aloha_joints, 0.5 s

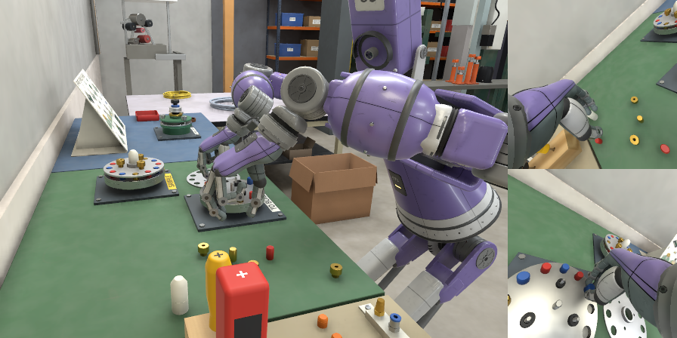R joints 137 42 -100 122 -118 90 -81, 517 -128 70, -1 0 -100, 94 -33 0, 8, tips 15 34 124, 24 57 125, 6 58 126, -10 43 56. L joints 146 64 -97 108 83 -69 36, 555 243 154, 0 0 -100, -98 19 0, 33, tips 15 -23 125, 24 -71 126, 6 -71 126, -10 -40 66. Torso joints 331. Base. Camera 702 799 436, -28 -90 -34, -96 29 2
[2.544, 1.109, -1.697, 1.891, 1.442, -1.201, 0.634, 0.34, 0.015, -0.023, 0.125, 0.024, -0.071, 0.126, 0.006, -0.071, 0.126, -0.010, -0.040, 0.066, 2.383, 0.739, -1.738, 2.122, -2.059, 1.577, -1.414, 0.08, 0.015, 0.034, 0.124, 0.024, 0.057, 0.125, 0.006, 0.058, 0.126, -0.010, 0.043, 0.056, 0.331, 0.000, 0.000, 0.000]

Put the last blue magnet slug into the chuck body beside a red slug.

[2.497, 1.135, -1.715, 1.889, 1.381, -1.167, 0.667, 0.34, 0.015, -0.022, 0.125, 0.023, -0.071, 0.126, 0.006, -0.070, 0.126, -0.010, -0.040, 0.066, 2.375, 0.733, -1.742, 2.117, -2.066, 1.581, -1.399, 0.00, 0.015, 0.039, 0.123, 0.023, 0.055, 0.125, 0.006, 0.056, 0.125, -0.010, 0.044, 0.056, 0.331, 0.000, 0.000, 0.000]
